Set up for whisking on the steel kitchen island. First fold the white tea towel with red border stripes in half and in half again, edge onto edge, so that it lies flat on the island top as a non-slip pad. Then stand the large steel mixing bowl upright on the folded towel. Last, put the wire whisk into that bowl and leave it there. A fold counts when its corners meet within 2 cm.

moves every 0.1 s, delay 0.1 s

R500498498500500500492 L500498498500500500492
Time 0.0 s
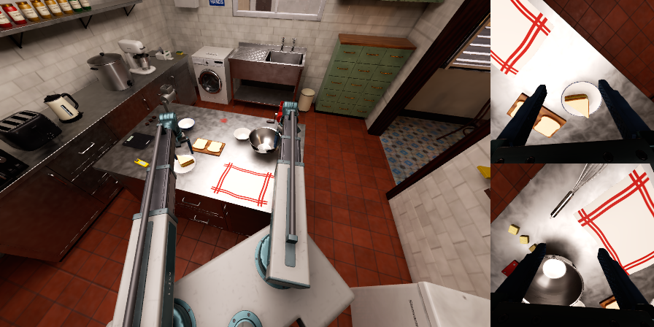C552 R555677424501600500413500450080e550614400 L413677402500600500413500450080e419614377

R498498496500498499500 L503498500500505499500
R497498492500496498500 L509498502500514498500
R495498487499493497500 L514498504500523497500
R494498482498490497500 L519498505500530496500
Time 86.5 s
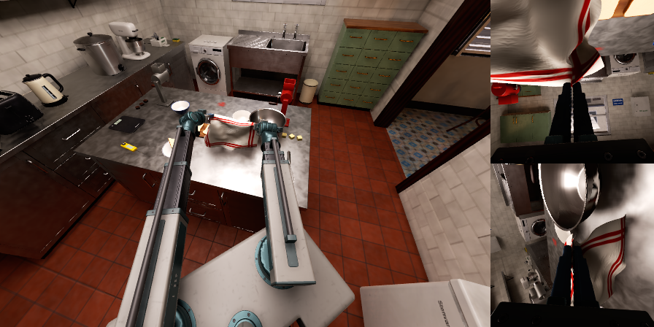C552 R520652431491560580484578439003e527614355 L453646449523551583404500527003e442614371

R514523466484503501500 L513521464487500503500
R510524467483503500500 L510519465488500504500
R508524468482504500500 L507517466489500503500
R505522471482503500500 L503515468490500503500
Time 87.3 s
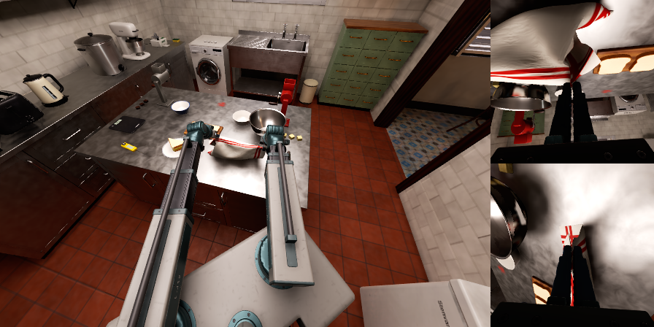C552 R527672405494592538475535410003e530614357 L460662422517576563404500527003e450614357

R499510482482501501500 L498506480495500502500
R498508483482501501500 L497505482495500501500
R498505485482500501500 L498505483496500501500
R498502489485500502500 L498503487497500501500
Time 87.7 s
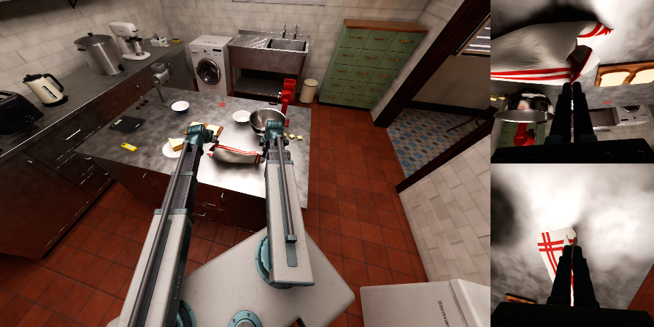C552 R527676399493599516474513404003e530614366 L459664415516580558404500527003e450614353

R499500492489500501500 L498502491498500501500
L498500495
hold
R499498498500500500500
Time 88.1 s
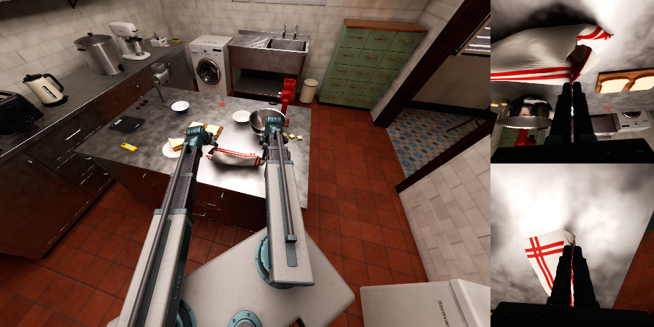C552 R526677397492600503474500404003e530614370 L458665412515582555404500527003e450614352

hold
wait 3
L501499499
hold
hold
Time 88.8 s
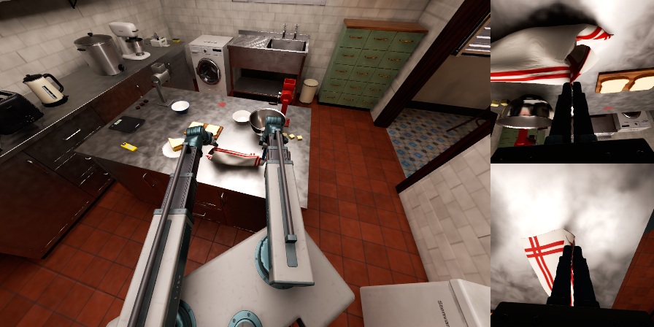C552 R526677397492600502474500404003e530614370 L459665412515582555404500527003e450614352

hold
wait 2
R500500499 L499500499
R500506499e501508500 L499506499e499508500
R500514499e501516500 L500514498e499516500
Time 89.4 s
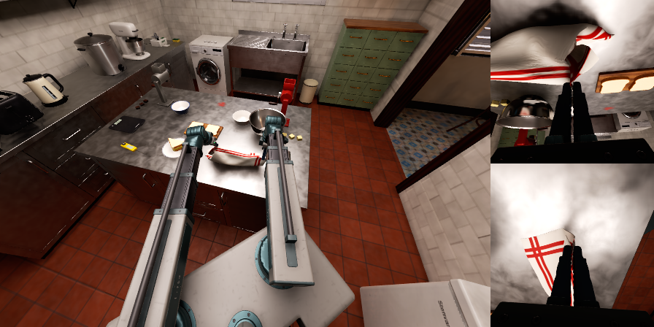C552 R526677397492600503474500404003e530614370 L458665413515582556404500527003e450614352

R500522499e500520500 L500522498e500520502
R500527499e500522500 L500527499e501522504
R500527498e500522500 L500527499e500522505
R500527498e500522500 L500526499e500522503
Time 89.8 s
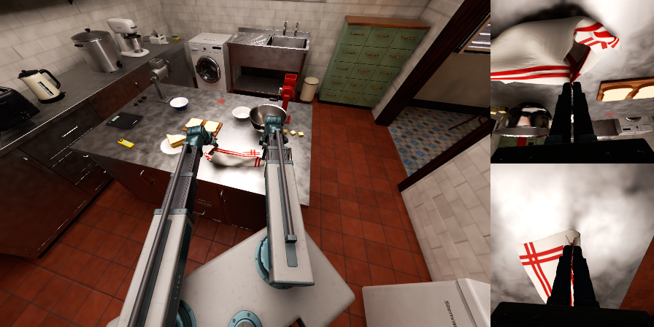C552 R526677397492600502474500404003e530613370 L459666412515583554404500527003e450613353

R500527498e500522500 L500524498502500499500e500522501
R500526499e500522500 L500524499e499522500
R500522499e501522500 L499520499e499522498
R500515499e502516500 L499512499e499516497
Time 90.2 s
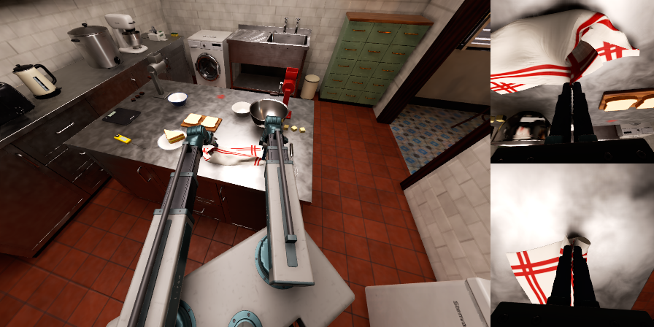C552 R526677397492600502474500404003e530614370 L459666413515582555404500527003e450614353

hold
L500498498
hold
hold
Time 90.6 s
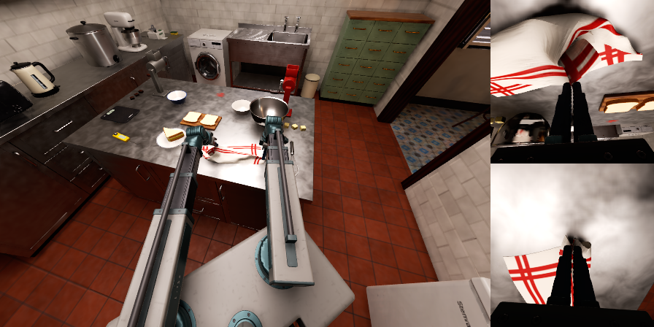C552 R526677397492600502474500404003e530614370 L459665412515582555404500527003e450614352

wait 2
R497498491 L497500489499500500500
R495499482500500499500 L494501479498500501500
R493498474501500497500 L491501469498500501500
R492499470501501496500 L489501464498500501500
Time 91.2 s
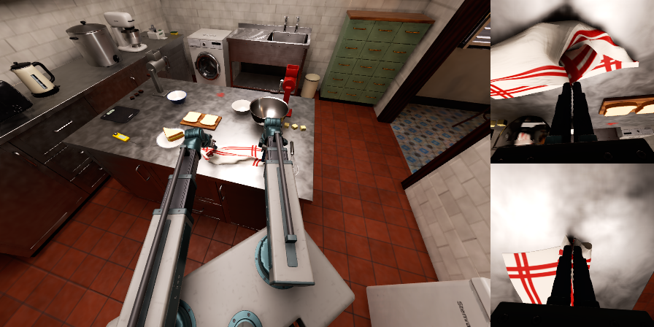C552 R525677390494600503474501404003e528614364 L456666405515583553404500527003e448614346

R491499468501501496500 L488502462497500501500
R492499469501500496500 L488502463497500501500
R493499474501500496500 L491501470
R495499481 L494501478498500500500
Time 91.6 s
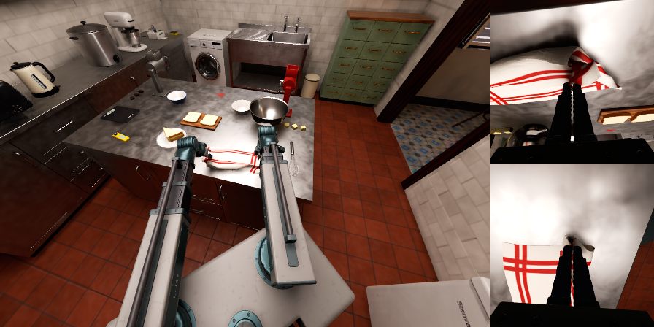C552 R521677378500600505473505404003e522614350 L452667390514585551404500527003e445614333

R497499490500500499500 L496500488
hold
L500499499
hold
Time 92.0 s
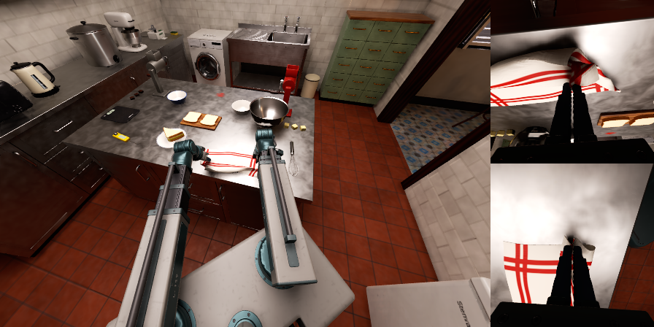C552 R520677376501600505473505404003e521614348 L451668387514586550404500527003e444614331

hold
hold
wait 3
R500499499501500500533
R500499499501499500500 L499498499501500501500
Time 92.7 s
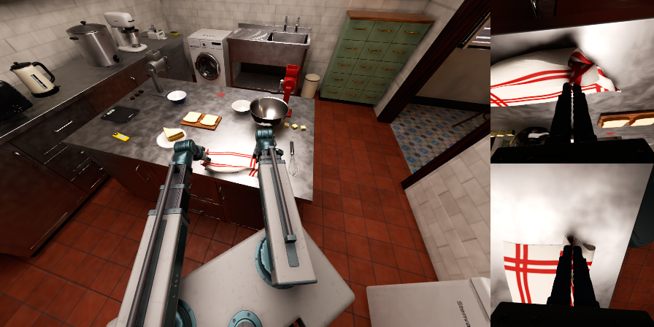C552 R521677376501600505473505404003e521614348 L451668387514586549404500527003e445614331

hold
hold
R500498501501500505500
R501497503503500512500 L500498499501500499500
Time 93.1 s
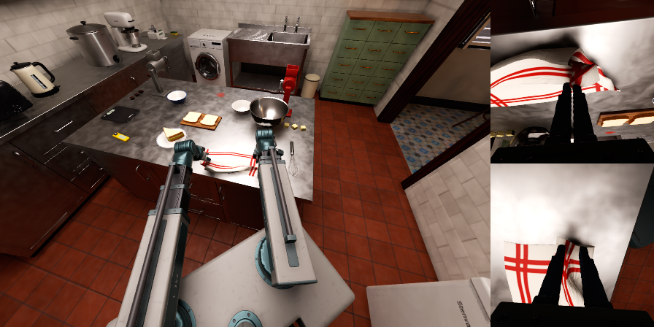C552 R520677376500600505474505404034e523614348 L451668387513586550404499527003e445614331

R501494506504499517500 L500496499502500499500
R499490510505499521500 L500496498503500499500
R495486520504499523500 L500495498503499499500
R489483530503500521500 L499494499504499499500
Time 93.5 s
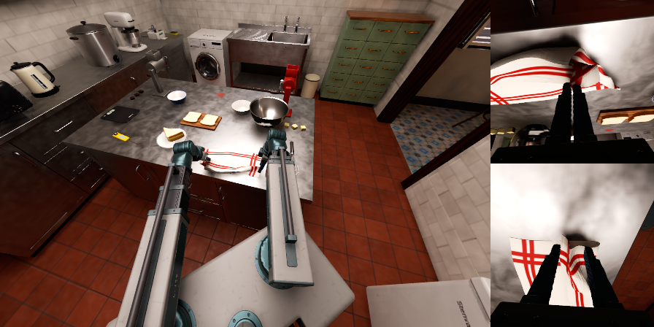C552 R520674380473596511473504404036e536614350 L451667387514584553404500527003e444614329

R476484535502500516500 L499492499505500499500
R464488534501500511500 L499491498505500499500
R454492530501500506500 L499492497505500499500
R450496525501500503500 L499492498505500499500
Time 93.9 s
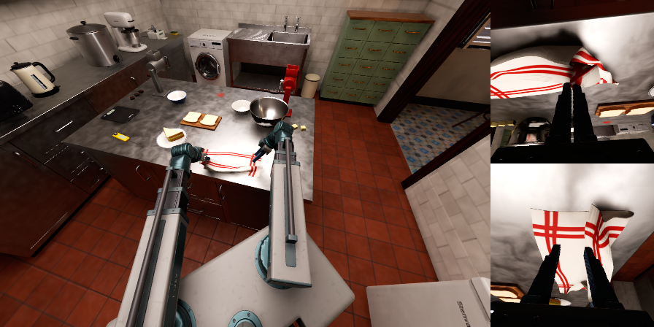C552 R509669395453588513473500404036e533614363 L451664387515580558403499526003e443614325

R448497520 L499492498505500498500
R448498516 L499492498505500498500
R447499513500500500500 L499492498505500499500
R447500512500500499500 L499492499505500499500
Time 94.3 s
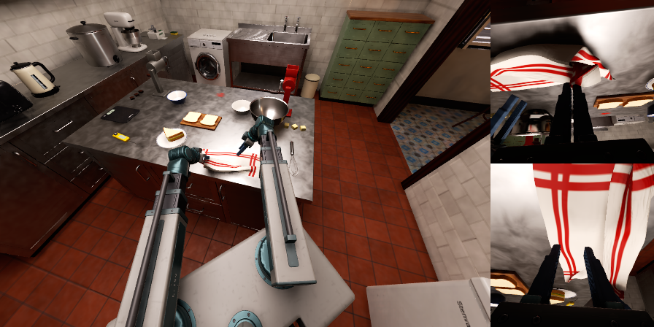C552 R486669404452587513473500404036e515614371 L450661386517575564403500526003e443614321

R447502511500500497500 L499492498505500499500
R449502508499500497500 L499492498505500499500
R458502505499500497500 L500493498504500499500
R470501502 L500495499503500499500
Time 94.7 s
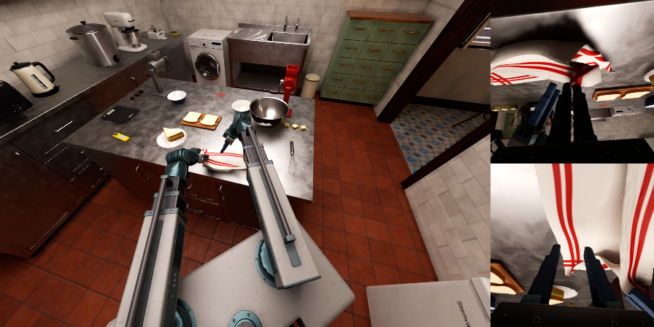C552 R464670408456589512473500404036e496614377 L450658386518571568403499526003e442614318

R484500500500500499500 L500496499
hold
hold
hold
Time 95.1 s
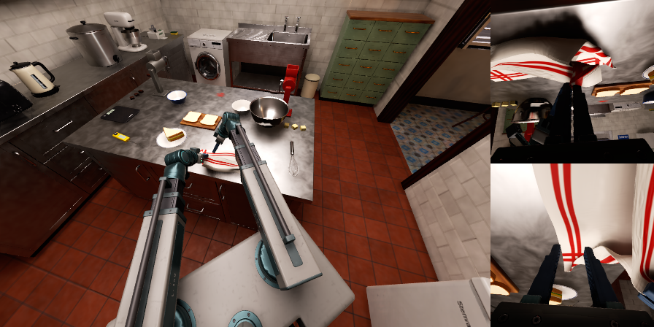C552 R458670409458590512473500404036e492614378 L450657386518569570403499526003e442614317

hold
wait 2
R500499499 L501500499
R500504499e500505500 L501505499e500505501
R500511499e500512500 L500511499e499512500
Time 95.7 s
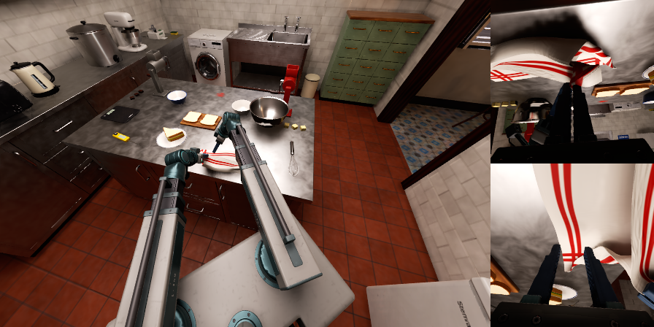C552 R458670409458590512473500404036e492614378 L450658386518569570403499526003e442614318

R500514499e500516500 L500514499e499516500
R500510499e500512500 L500511499e499512500
hold
hold
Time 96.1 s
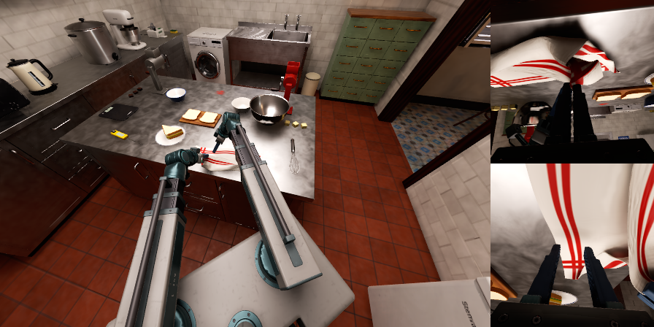C552 R458670409458590512473500404036e492614377 L450658386518569570403499526003e442614318

hold
hold
hold
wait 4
R501505498498500493500
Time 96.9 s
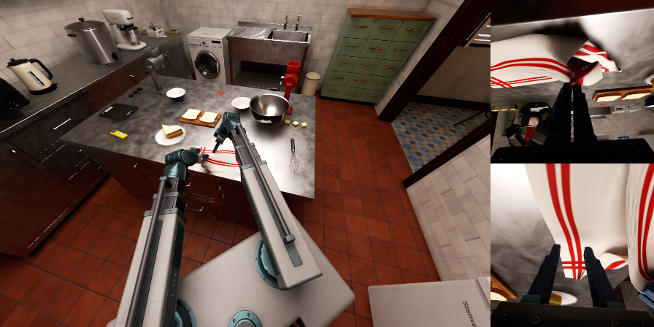C552 R458670409458590512473500404036e492614378 L450658386518569570403499526003e442614318

R502510497496500487500
R501510497496500486500
R501508498497500487500
R500504498498500490500
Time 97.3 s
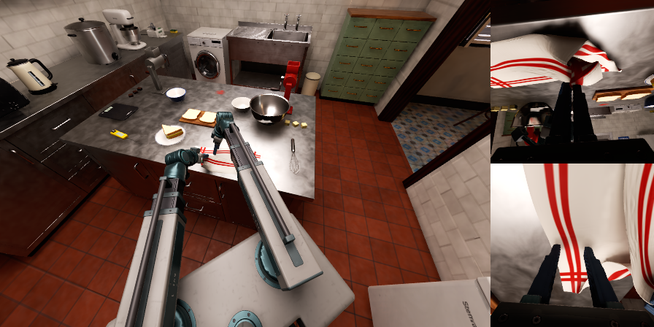C552 R459675408476597507473500404036e483614381 L450658386518569570403499526003e442614318

R500501499498500494500
R500500499
R500500499499500498500
hold
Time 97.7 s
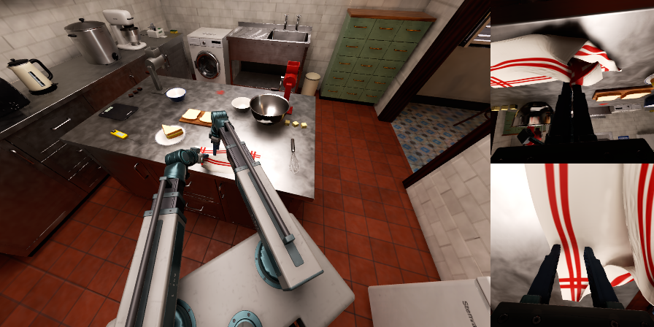C552 R458675409482598506473501404036e479614382 L450657386518569570403499526003e442614318

hold
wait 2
R501500504499501500500 L500500499
R503500509 L500500499499501499500
R506500517499502500500
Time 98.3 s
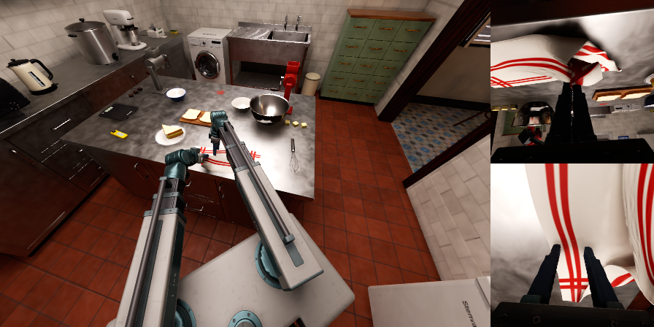C552 R459675410482598506473501404035e479614384 L450657386519569570404499526003e441614318

R508500524500503500500
R509500528500504500500 L500500502
R510500531499504500500 L498500503
R510500532499504501500 L495500505
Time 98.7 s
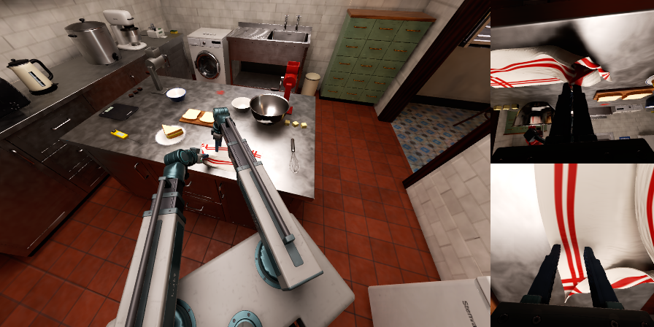C552 R462675419483598506468501405035e481614393 L450657386520569569404500527003e441614319

R509500532500505501500 L493500508
R509500531500505500500 L493500509
R509500530500504500500 L493500508
R508500526500503500500 L493500507
